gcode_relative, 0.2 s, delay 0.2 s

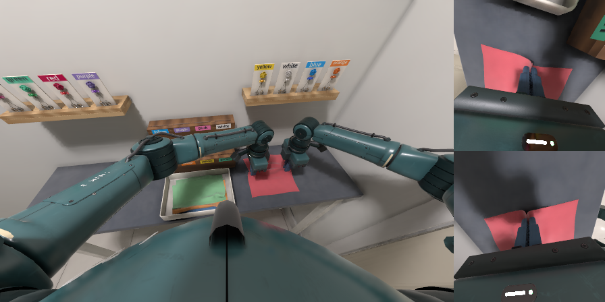R 481 -251 27, -1 0 -100, -99 -14 1, 3. L 460 -107 28, 0 -1 -100, 99 16 0, 3. Base. Head 0 48. Camera 108 0 544, 67 0 -74, 0 -100 0

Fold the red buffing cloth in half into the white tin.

T1 G91 G1 X-0.2 Y0.1 Z22.7 A0.0 B0.0 C0.0 S0.0
T2 G91 G1 X-0.7 Y0.1 Z23.0 A0.0 B-0.3 C-0.2 S0.0
